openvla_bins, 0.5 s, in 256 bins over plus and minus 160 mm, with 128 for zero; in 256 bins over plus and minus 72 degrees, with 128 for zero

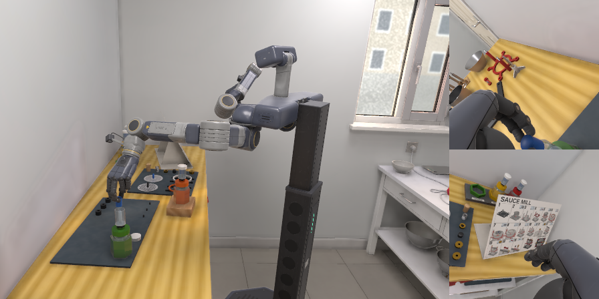R 37 -231 1872, -6 95 30, -85 -20 48, 96, tips 15 -12 123, 21 106 124, 4 106 125, -13 107 122, -28 104 102. L -354 157 1141, -6 95 29, 29 -26 92, 13, tips 15 -33 124, 24 -61 125, 6 -62 125, -10 -43 56, -22 -41 51. Base. Camera 739, 6 -95 -30

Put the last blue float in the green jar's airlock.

128 128 128 128 128 128 255 128 128 128 128 128 128 128 128 128 128 128 128 128 128 128 129 129 127 128 128 128 1 128 128 128 128 128 128 128 128 128 128 128 128 128 128 128 128 128 128
